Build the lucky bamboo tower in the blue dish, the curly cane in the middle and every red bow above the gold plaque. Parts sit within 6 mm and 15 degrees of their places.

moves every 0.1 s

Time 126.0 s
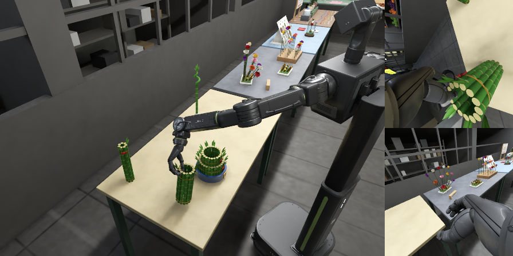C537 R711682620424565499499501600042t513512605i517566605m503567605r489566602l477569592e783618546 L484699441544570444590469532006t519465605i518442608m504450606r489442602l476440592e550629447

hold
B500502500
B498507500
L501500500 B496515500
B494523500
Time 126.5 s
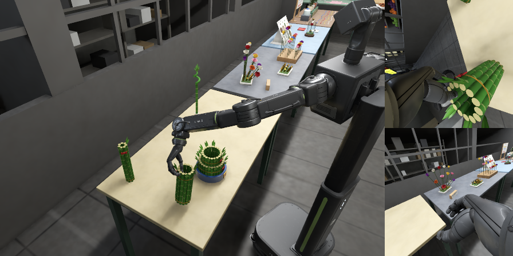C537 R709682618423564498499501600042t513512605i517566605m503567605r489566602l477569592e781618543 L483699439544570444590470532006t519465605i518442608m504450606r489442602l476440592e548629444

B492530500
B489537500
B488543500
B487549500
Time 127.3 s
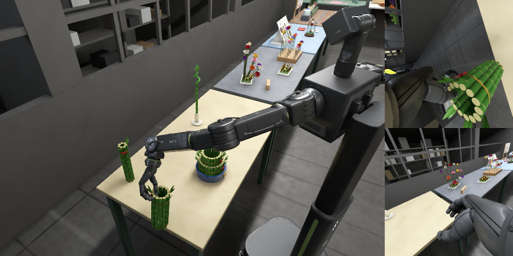C537 R683682585424564499499501600042t513512605i517566605m503567605r489566602l477569592e754618510 L456699406544570444590469532006t519465605i518442608m504450606r489442602l476440592e521629411

B483563500
B483563500
B483562500
B484559500
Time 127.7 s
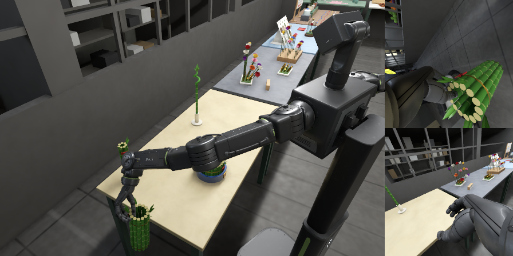C537 R665682563424565499499501600042t513512605i517566605m503567605r489566602l477569592e736618488 L438699384544570444590469532006t519465605i518442608m504450606r489442602l476440592e503629389

B485556500
B486552500
B487547500
B488541500
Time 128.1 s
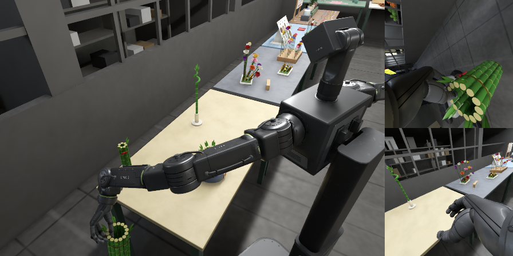C537 R649682544424565499499501600042t513512605i517566605m503567605r489566602l477569592e722618470 L423699365544570444590469532006t519465605i518442608m504450606r489442602l476440592e489629371

B490535500
B493528500
B495521500
B496513500
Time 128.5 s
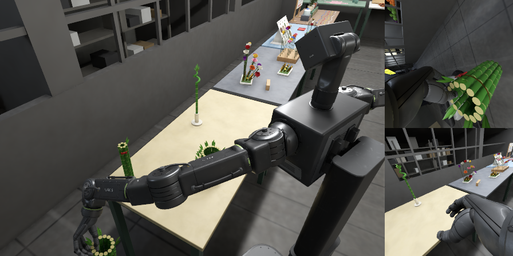C537 R641682533424565499499500600042t513512605i517566605m503567605r489566602l477569592e713618459 L415699354544570444590469532006t519465605i518442608m504451606r489442602l476440592e480629360

hold
hold
hold
hold
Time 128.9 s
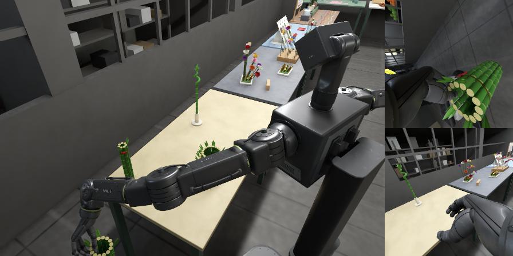C537 R641682533424564499499501600042t513512605i517566605m503567605r489566602l477569592e712618458 L415699354544570444590469532006t519465605i518442608m504451606r489442602l476440592e479629359

hold
hold
hold
hold
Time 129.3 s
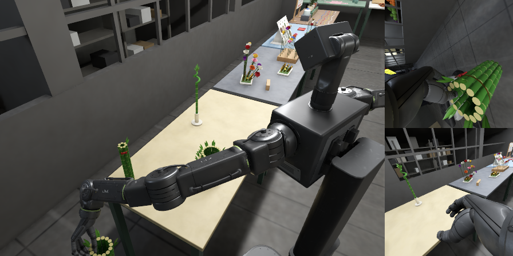C537 R641682533424565499499501600042t513512605i517566605m503567605r489566602l477569592e712618458 L414699354544570444590469532006t519465605i518442608m504451606r489442602l476440592e479629359

hold
hold
hold
L499493512500504500500
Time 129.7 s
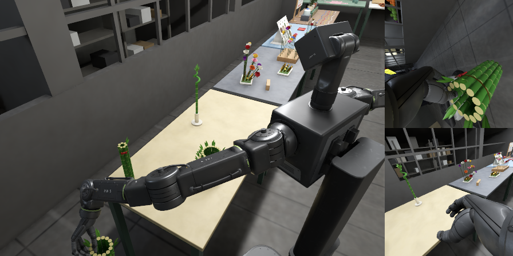C537 R641682533424565499499501600042t513512605i517566605m503567605r489566602l477569592e712618458 L414699354544570444590469531006t519465605i518442608m504451606r489442602l476440592e479629359

L499485525500509500500
L497476542501515499500e498488501
L496469553501520499500e496482504
L496465560501523499500
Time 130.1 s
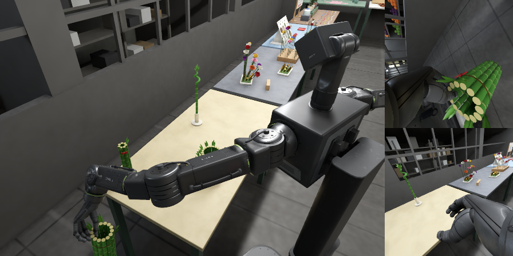C537 R641682533424565499499501600042t513512605i517566605m503567605r489566602l477569592e712618458 L413692367534571438594469516006t519465605i518442608m504451606r489442602l476440592e479626359

L496463562500525499500
L497464561500526499500
L498465560500526499500e496479515
L498466558500526499500e496482514
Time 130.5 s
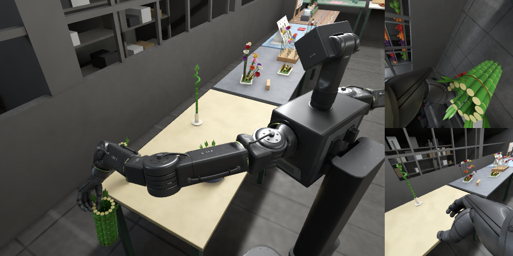C537 R641682533424564499499501600042t513512605i517566605m503567605r489566602l477569592e712618458 L411681386516570431594468489006t519465605i518442608m504451606r489442602l476440592e478620363

L499467557500526499500e496482515
L499468556500526499500e496487515
L500469555500526498500e497488515
L502471554500526498500e497489515
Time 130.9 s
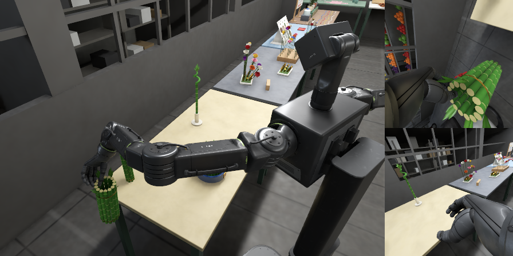C537 R641682533424565499499501600042t513512605i517566605m503567605r489566602l477569592e712618458 L411671404496570429587467463006t519465605i518442608m504451606r489442602l476440592e476615368

L504472553500526499500e497489515
L507474553500526499500e498489514
L511476553500526499500e498490514
L515480553500527499500e499490512
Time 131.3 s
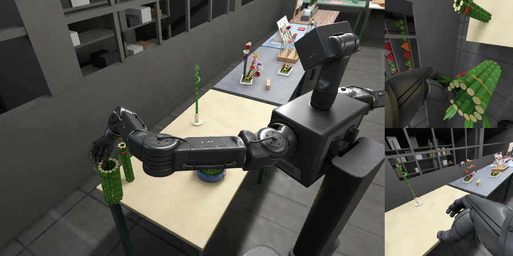C537 R641682533424565499499501600042t513512605i517566605m503567605r489566602l477569592e712618458 L412663421477570432572466440006t519465605i518442608m504451606r489442602l476440592e476612372

L519482552500527499500
L523485551500526499500
L527489549500526499500
L530492548499526499500
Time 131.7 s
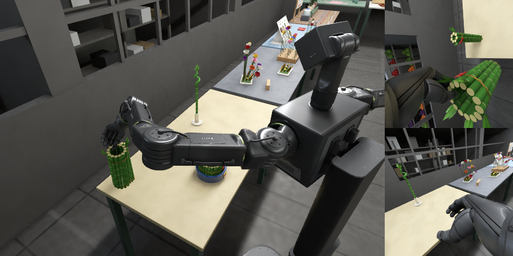C537 R641682533424565499499501600042t513512605i517566605m503567605r489566602l477569592e712618458 L419658438459570441551465422006t519465605i518441608m504451606r489442602l476440592e475609376

L533495546499526499500
L535497545499526499500e500493510
L536499544500526499500
L537500542500526499500
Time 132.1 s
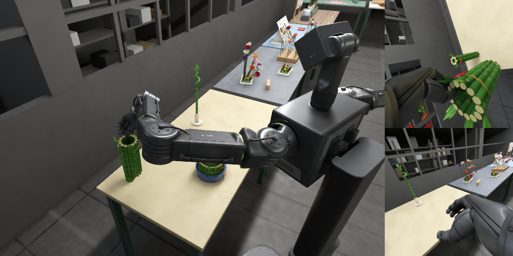C537 R641682533424565499499501600042t513512605i517566605m503567605r489566602l477569592e712618458 L429657453444569455527464411006t519465605i518441608m504451606r489442602l476440592e475608380

L538500542499526499500
L538500541499527499500
L538500540499527499500
L538500540499526499500e500496517
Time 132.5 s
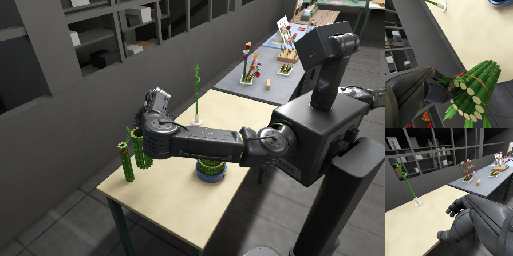C537 R641682533424565499499501600042t513512605i517566605m503567605r489566602l477569592e712618458 L441657466434569472500462407006t519465605i518441608m504451606r489442602l476440592e475607384

L539500540499526499500e501493519
L539500540499526499500
L539500539499526500500
L539500539500526500500
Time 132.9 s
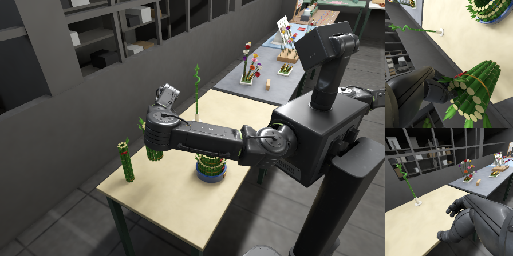C537 R641682533424565499499501600042t513512605i517566605m503567605r489566602l477569592e712618458 L453657480429569491474461412006t519465605i518441608m504451606r489442602l476440592e475605390

L539500538500526500500
L540500537499527500500
L542500536499527500500e503497523
L546500532499527500500e504496523
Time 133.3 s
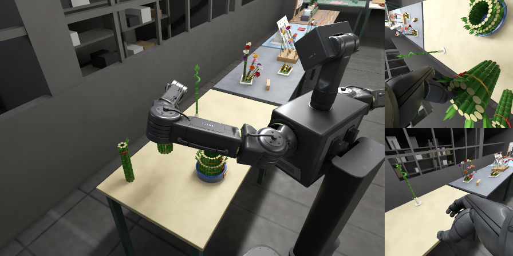C537 R641682533424565499499501600042t513512605i517566605m503567605r489566602l477569592e712618458 L466658492429569511449460423006t519464605i518441608m504451606r489442602l476440592e476605398

L550500529499526500500e504497521
L554500523499526500500e504497519
L557500517499526500500e504497516
L560500510499526500500e503497511
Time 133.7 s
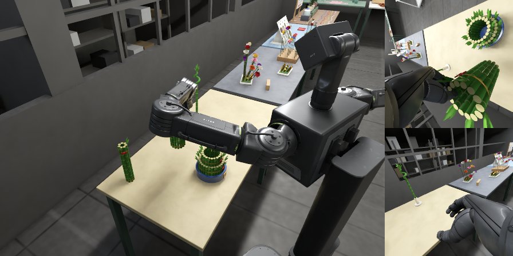C537 R641682533424564499499501600042t513512605i517566605m503567605r489566602l477569592e712617458 L483658500434569530430459441006t519464605i518441608m504451606r489442602l476440592e478604404

L563500503500527500500e503497509
L566500496500527500500
L568500491499527501500
L568500488499526501500
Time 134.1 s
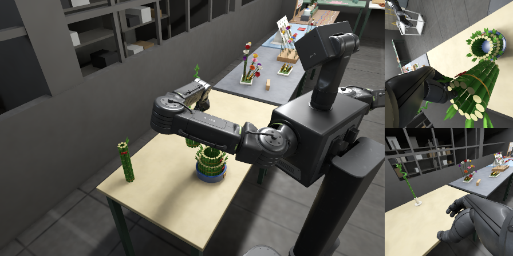C537 R641682533424564499499501600042t513512605i517566605m503567605r489566602l477569592e712618458 L504658500445569548416458464006t519464605i518441608m504451606r489442602l476440592e479603407

L567501487499524501500
L560501487499521500500
L552501488499518500500e505495512
L539500490499514500500
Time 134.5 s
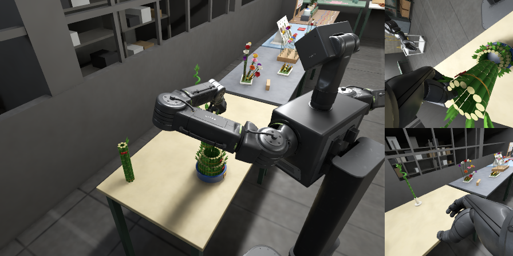C537 R641682533424564499499501600042t513512605i517566605m503567605r489566602l477569592e712618458 L523658497457569559411458484006t520464605i518441608m504451606r489442602l476440592e480602410

L528500493500510500500t489496496
L517500495t487495495
Lt485496494
Lt486489492i500509498
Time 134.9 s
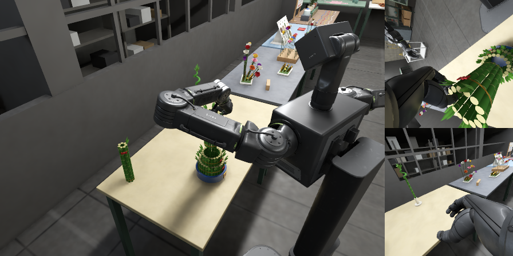C537 R641682533424564499499501600042t513512605i517566605m503567605r489566602l477569592e712618458 L529658496461569561410458490009t515472604i518447608m504454605r489442602l476440592e481602412

Lt489484491
Lt493482492i500504499
L501500498499500501500
hold
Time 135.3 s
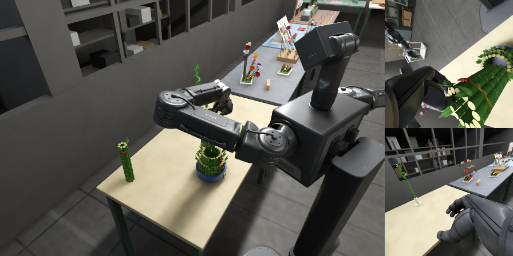C537 R641682533424564499499501600042t513512605i517566605m503567605r489566602l477569592e712618458 L529658496461569561410458491009t513471603i518446608m504452605r489442602l476440592e481602412

hold
hold
hold
hold
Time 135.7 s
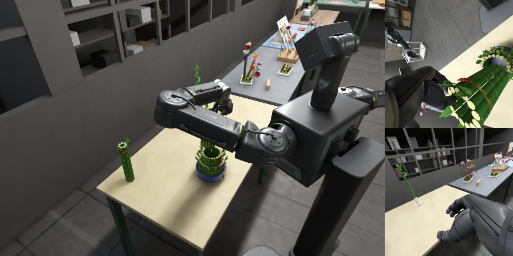C537 R641682533424564499499501600042t513512605i517566605m503567605r489566602l477569592e712618458 L529658496461569561410458491009t513471603i518446608m504452605r489442602l476440592e481601412

L500499498
hold
hold
hold
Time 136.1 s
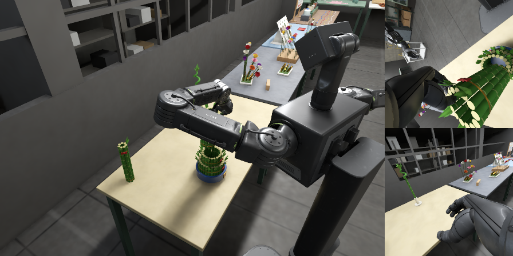C537 R641682533424564499499501600042t513512605i517566605m503567605r489566602l477569592e712618458 L529658496461569561410458491009t513471603i518446608m504452605r489442602l476440592e481601412

L500500498501497499500
L501500499502494498500
L502501499503491497500
L503503499503490496500
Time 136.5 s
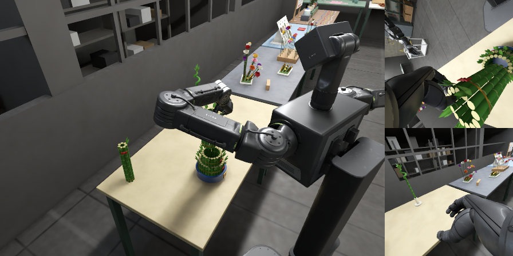C537 R641682533424564499499501600042t513512605i517566605m503567605r489566602l477569592e712618458 L529658496459569560410460484009t513471603i518446608m504452605r489442602l476440592e481602412

L503508499504489496500
L503515498504489495500
L502522498503491496500
L502526498502493497500
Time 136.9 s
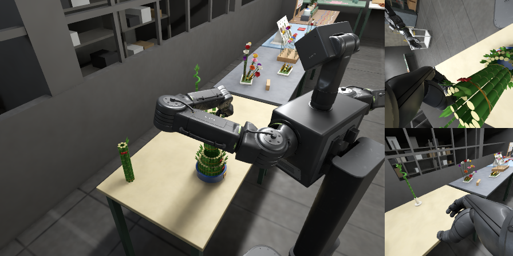C537 R641682533424564499499501600042t513512605i517566605m503567605r489566602l477569592e712618458 L529663496456569557410466473009t513471603i518446608m504452605r489442602l476440592e480606412

L501524498
L501520498
L501513498
hold
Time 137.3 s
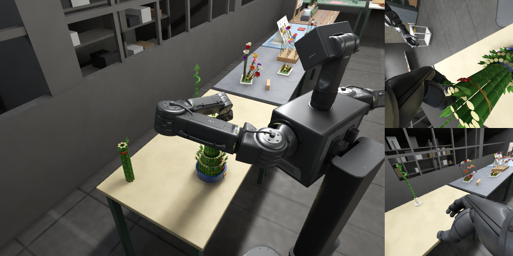C537 R641682533424564499499501600042t513512605i517566605m503567605r489566602l477569592e712618458 L530669496455569557411467470009t513471603i518446608m504452605r489442602l476440592e479610413

hold
hold
hold
L501500499
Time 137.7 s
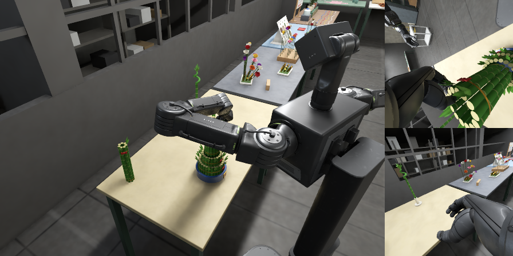C537 R641682533424564499499501600042t513512605i517566605m503567605r489566602l477569592e712618458 L530669495455569557410467470009t513471603i518446608m504452605r489442602l476440592e479611413

L501501500
L502501500
L502502500
L502502500
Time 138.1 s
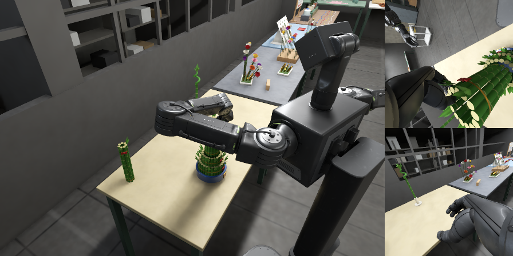C537 R641682533424564499499501600042t513512605i517566605m503567605r489566602l477569592e712618458 L530670496455569557410467470009t513471603i518446608m504452605r489442602l476440592e480611414

L501504499
L501506499
L501508498
L501509498
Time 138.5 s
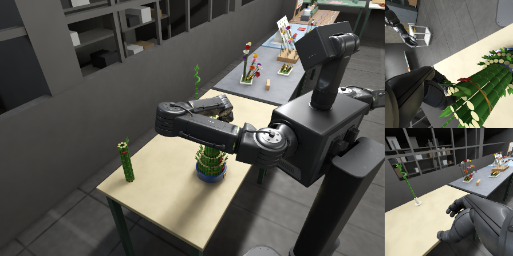C537 R641682533424564499499501600042t513512605i517566605m503567605r489566602l477569592e712618458 L530672496455569557410467470009t513471603i518446608m504452605r489442602l476440592e480612415

L500509499
L500507499
hold
hold
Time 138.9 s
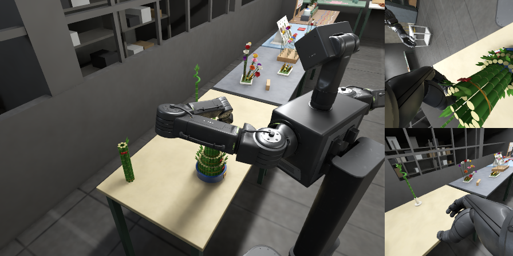C537 R641682533424564499499501600042t513512605i517566605m503567605r489566602l477569592e712618458 L530674496455569557410467470009t513471603i518446608m504452605r489442602l476440592e480614415

hold
hold
L500511498e499505500
L499523498500500499500e500512502
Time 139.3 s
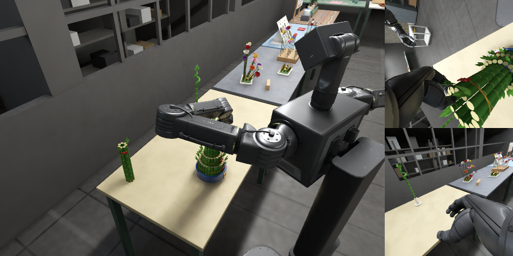C537 R641682533424564499499501600042t513512605i517566605m503567605r489566602l477569592e712618458 L530676496456569557410467470009t513471603i518446608m504452605r489442602l476440592e480615415

L499535498e500522503
L499542498e501528503
L500547498501500500500e502534503
L500548498e503533503
